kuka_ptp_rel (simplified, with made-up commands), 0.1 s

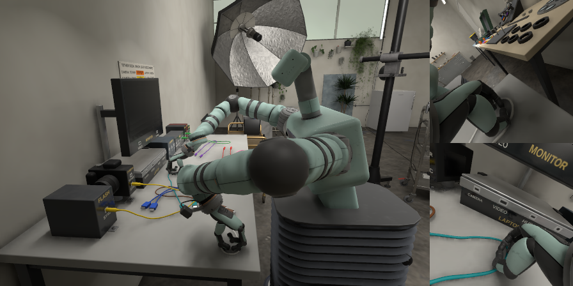R joints 112 58 -109 99 -137 45 -85, 643 -122 -3, 6 33 -94, 98 -17 0, 0, tips 15 34 90, 16 46 91, 6 36 61. L joints 103 85 -101 119 -104 118 9, 365 331 -3, 1 13 -99, 100 -8 0, 0, tips 14 -33 90, 15 -47 92, 5 -36 63. Torso joints 132. Base. Camera 341 824 423, 11 -96 -27, -99 -11 -2

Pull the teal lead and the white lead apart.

R: PTP_REL {A1 -0.16, A2 1.00, A3 -0.16, A4 0.11, A5 0.41, A6 -0.72, A7 -0.67}
R: GRIP(0.5)
L: GRIP(0.4)
